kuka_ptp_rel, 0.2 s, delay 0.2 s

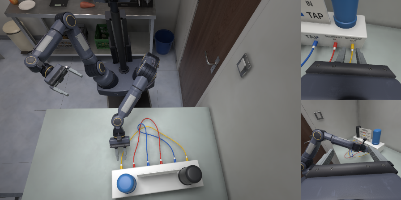R joints 13 -20 -18 104 57 84 90, 344 -266 389, 57 80 -18, 80 -59 -8, 110. L joints -30 60 5 69 92 -36 87, 693 -93 98, 82 -6 -58, -7 -100 0, 31. Torso joints 401. Base. Camera 881 -1 1130, -45 12 -88, 19 98 4

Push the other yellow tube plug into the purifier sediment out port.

R: PTP_REL {A1 0.00, A2 0.05, A3 -0.04, A4 -0.03, A5 0.01, A6 0.03, A7 -0.03}
L: PTP_REL {A1 1.08, A2 -7.92, A3 0.59, A4 7.27, A5 0.94, A6 0.12, A7 -1.17}
